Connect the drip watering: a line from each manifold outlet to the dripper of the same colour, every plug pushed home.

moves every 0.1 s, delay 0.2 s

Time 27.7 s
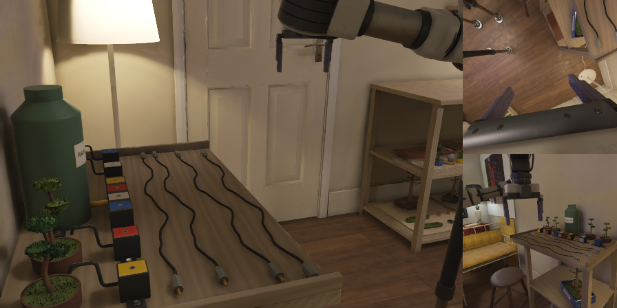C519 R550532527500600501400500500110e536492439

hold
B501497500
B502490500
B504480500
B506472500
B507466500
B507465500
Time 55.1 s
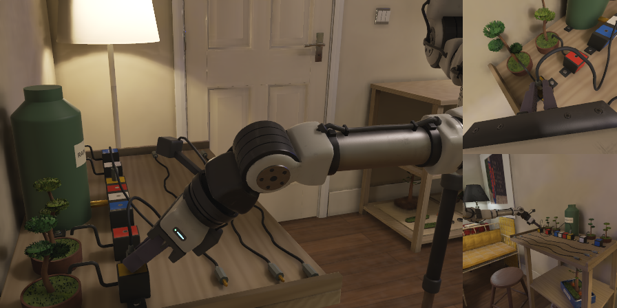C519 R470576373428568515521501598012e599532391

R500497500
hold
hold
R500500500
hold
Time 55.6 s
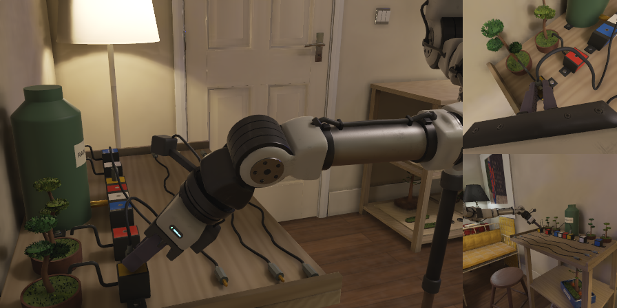C519 R470576373431571515521500598012e598531390

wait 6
R500500500500500500512
hold
hold
hold
hold
hold
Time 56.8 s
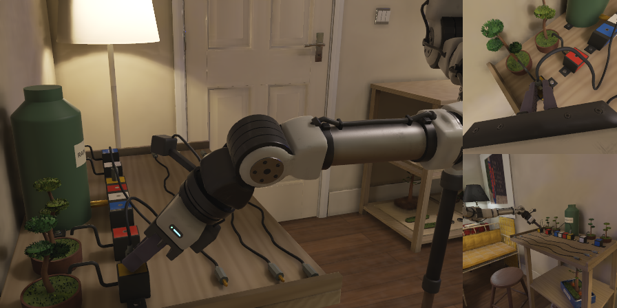C519 R470576373431571515521500598020e598531390

R501499500
R507493499
R512486498499501499500
R516482498496503496500
R517482498493505492500
R516484499491507489500
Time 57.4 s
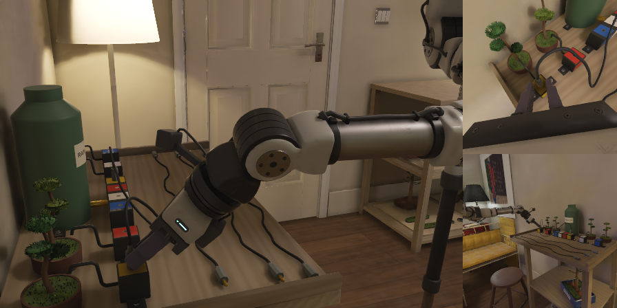C519 R473573373431571515521501598024e600529389

R515486500490508488500
R514487501489508487500e492468498
R513486501489508487500
R513485502489509487500
R513486503489509487500
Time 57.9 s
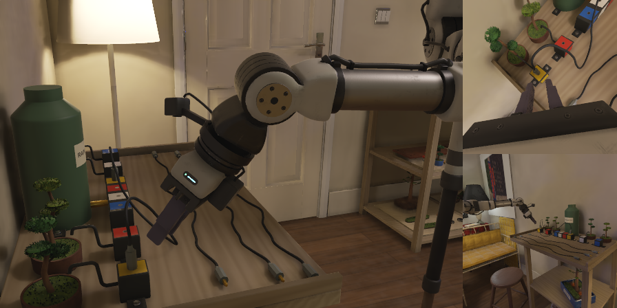C519 R481564372447584509534511593024e600516387

R512487504489508487500
R512488507489508487504
R512489510489509487500
R511491512488508487500
R509495515488508487500e488478507
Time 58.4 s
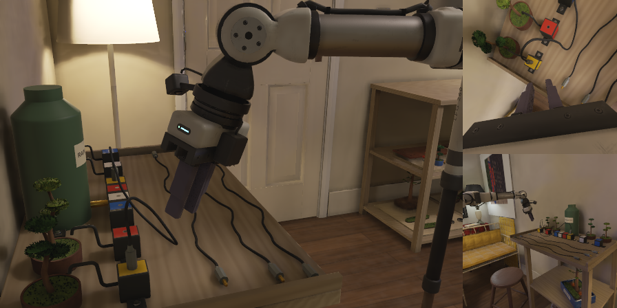C519 R488557374468595497552520583024e596503389

R507499516489508487500e486481508
R506505514489508487500e483485509
R505511512489508487500
R505516509489508487500
R506518506489509487500
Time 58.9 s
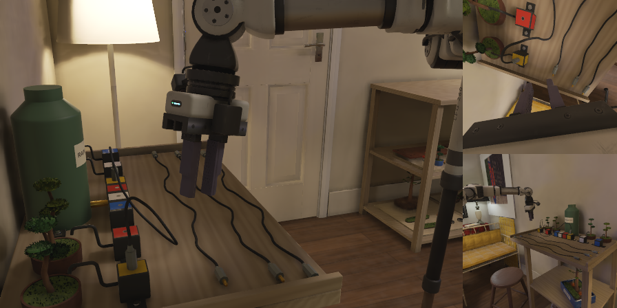C519 R492555381487597482567522571028e589493392

R505518504489509487500
R505518503489508488500
R504518502489508488500
R505518502489508487500
R504518501489508487500e479502512
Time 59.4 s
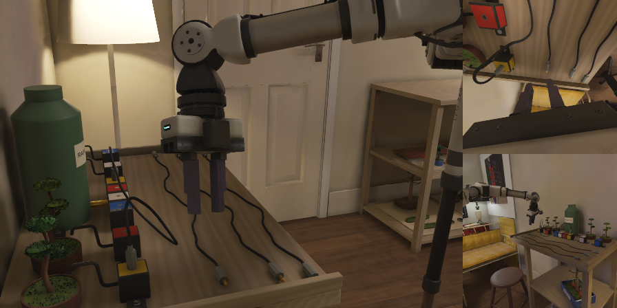C519 R495564384506592461583517554028e580492397

R504519501489508487500
R504518500488508488500
R504518501489508488500
R503516501492506491500
R502513501495504494500
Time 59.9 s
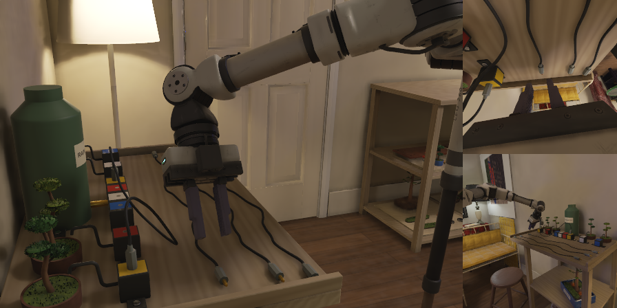C519 R497574385519578441592507538028e569495403

R502508500497502497500
R501504500
hold
hold
hold
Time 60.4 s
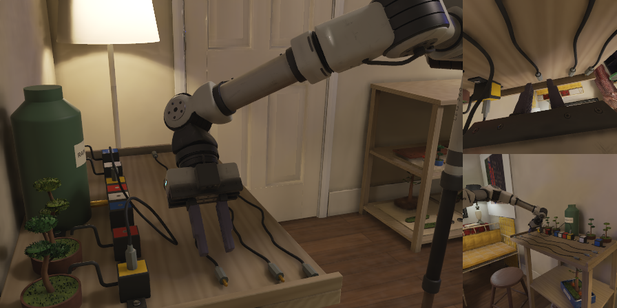C519 R498580385522570433595500531028e565498405

R502505493
R504510488
R505514487
R503514492
R502511496
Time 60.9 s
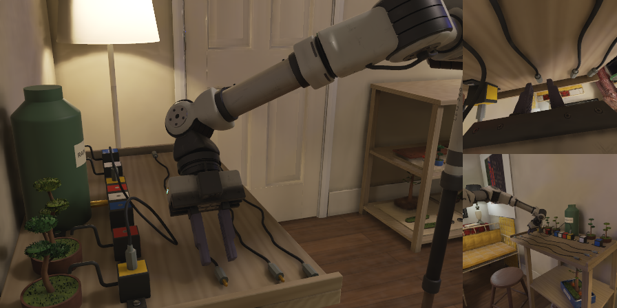C519 R499582382522571433595500532028e566499404

R501507498
hold
hold
R500502499500500500472
hold
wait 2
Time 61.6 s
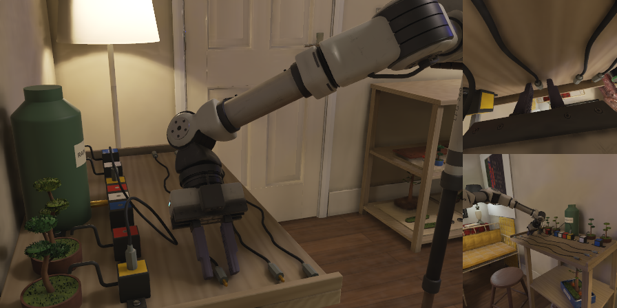C519 R500586380522571433595500532028e566502404

hold
hold
hold
hold
R498489502501499502500e501491500
R496476505502497504500e503482500
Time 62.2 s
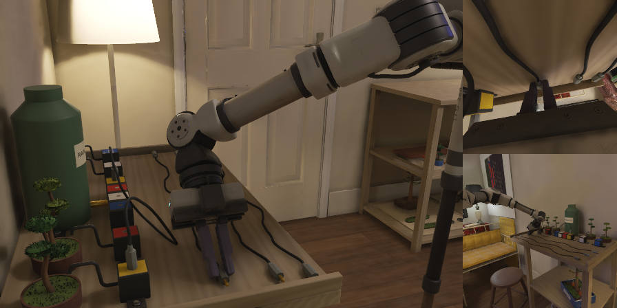C519 R500586380522570433595500532012e566502404

R494465507504494508500
R494463507506491511500
R493462506507489514500
R492461506508489514500
R491461506508489514500e513482496
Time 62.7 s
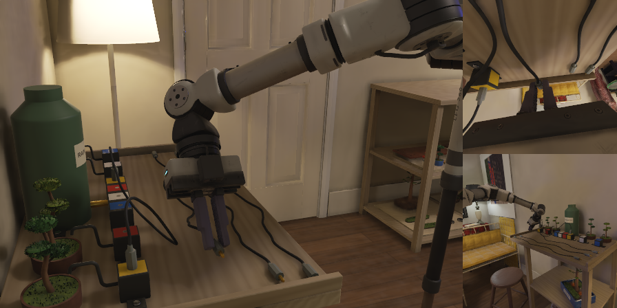C519 R498574383520576438592508539012e569495402

R491461505507488514500e512481498
R490463507507488514500e511485498
R489464509507489514500e510488498
R487467514507489514500e508490499
R485471518507489515500e505491500
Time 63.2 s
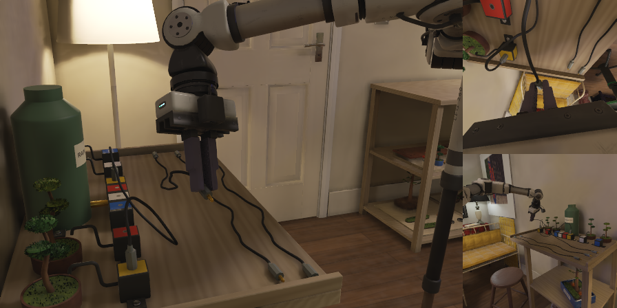C519 R494555385511587451579523558012e576486400

R483480524507489515500e502494501
R482487528507489514500
R482494531507489514500
R482497531507489514500
R483498531508489514500
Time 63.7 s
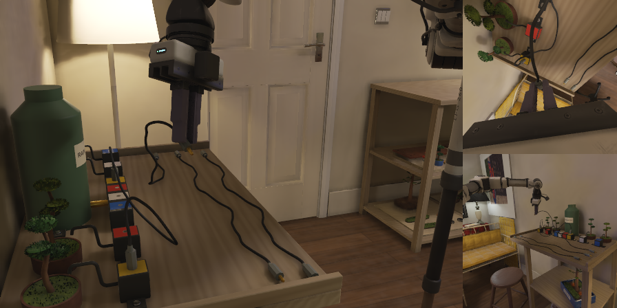C519 R486540396494593465555532577012e578482400

R483498531508489514500e498503500
R483498530507489515500e501502499
R483499530507489515500e498503500
R482501529507489514500
R479504526507490514500
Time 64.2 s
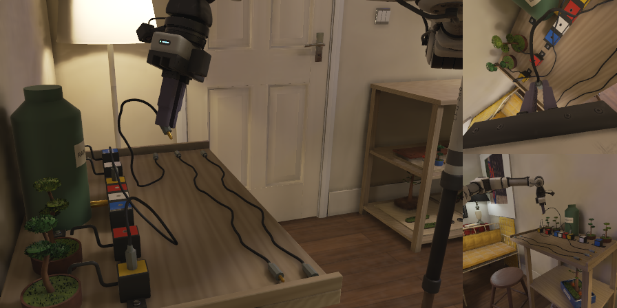C519 R476539413476594474529532590012e577484400

R476511519508489514500
R475516512508489515500
R475521504507489515500e495520498
R476525498507489515500e497521497
R480528495507489514500
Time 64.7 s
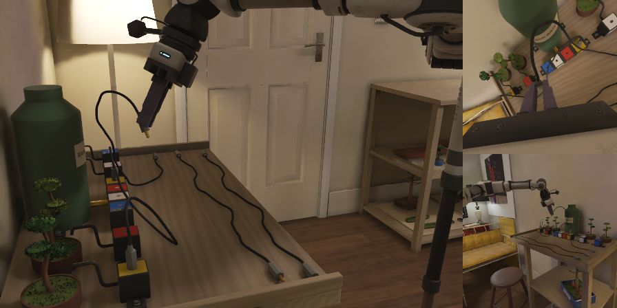C519 R465543424457588480503524597012e574490400

R484531494507489514500
R489534495507489515500
R494535496507489514500
R497531498505492511500e507528496
R499524499503495507500
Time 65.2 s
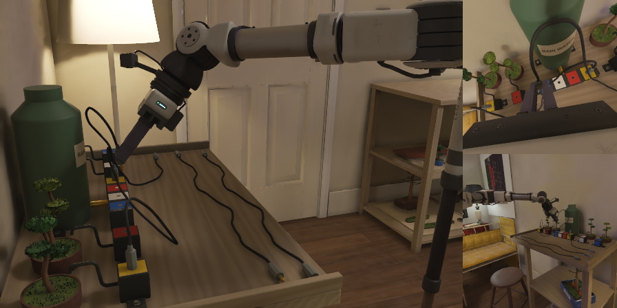C519 R456556423441578480481510598012e574505398

R500515500
R500507500
R500502500500500500500
hold
hold
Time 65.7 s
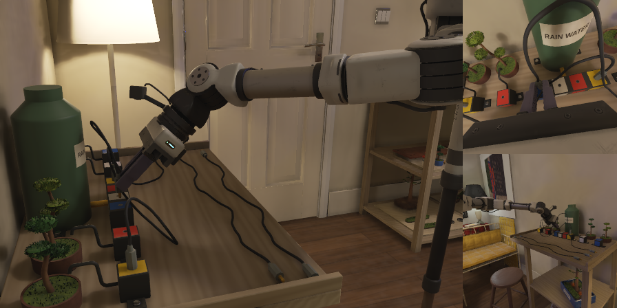C519 R454569422433571478470500595012e576515397

hold
R500505500501500500500
R500509500
R500510499501500501500
R500509499
R500510500
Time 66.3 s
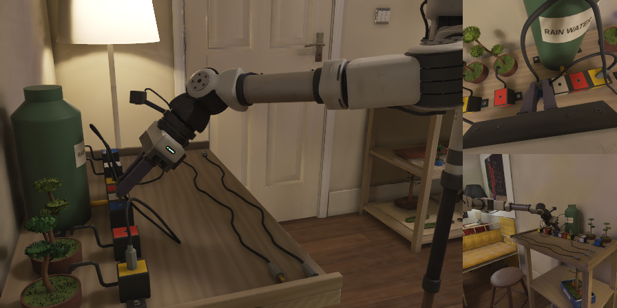C519 R454571422433571479470499595012e576516397

R500513500
R500517500e497505502
R500520500
R500524500
R500525500
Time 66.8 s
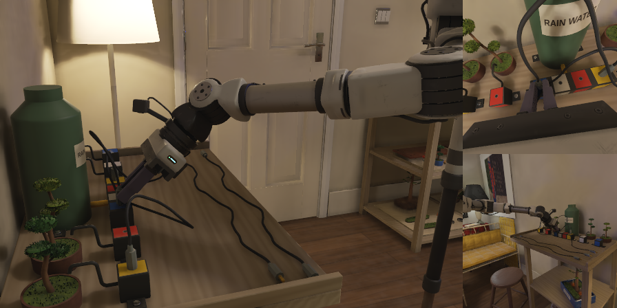C519 R454575422431569479470498595012e576519397

R500527500
R500525500
R500515500
R500505500
R500501500
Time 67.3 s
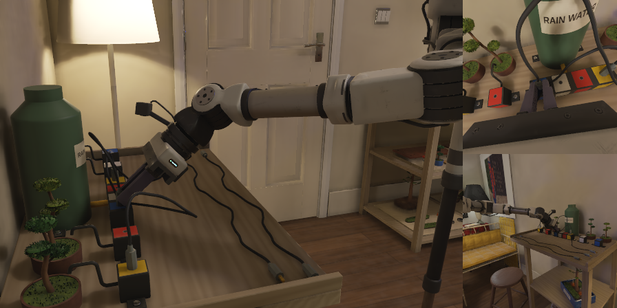C519 R454575422429567479470498595012e577521397

R500499500
hold
hold
R501499500500500499512
Re499495500
hold
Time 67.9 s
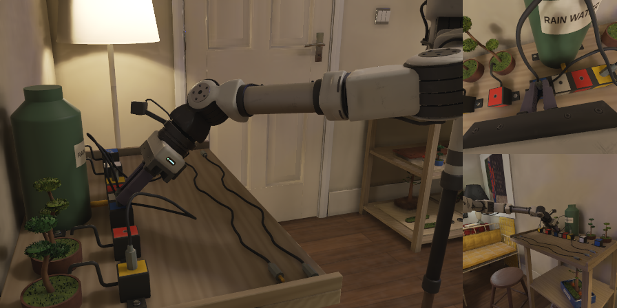C519 R454575422432570479470498595012e576520397

hold
R500500500
hold
R504495502
R513485504501499500500
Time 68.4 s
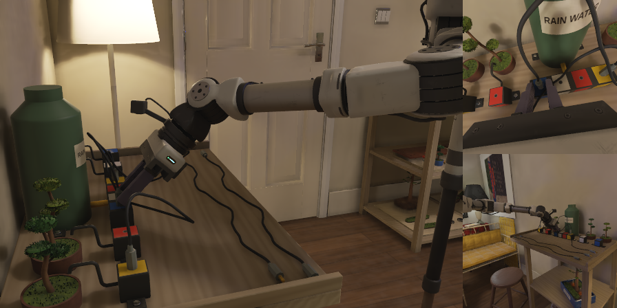C519 R454575422432571480470499595024e576518397

R518476507504497498500
R519472509509493495500e505481496
R517471511513490493500
R515470511514489492500
R511469513514489492500
